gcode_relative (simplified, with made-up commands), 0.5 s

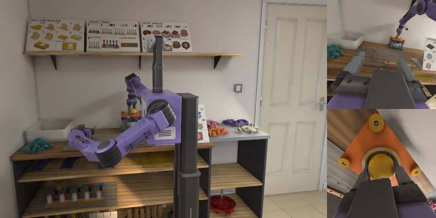R 144 -826 1012, 0 -1 -100, -56 -83 1, 69. L 457 -138 1053, -9 -100 0, -100 9 0, 94. Base. Camera 266 1318 1417, -18 -97 -17, -98 19 0

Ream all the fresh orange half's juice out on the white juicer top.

T1 G91 G1 X0.2 Y-0.8 Z0.1 A0.0 B-0.4 C36.4 S61.4
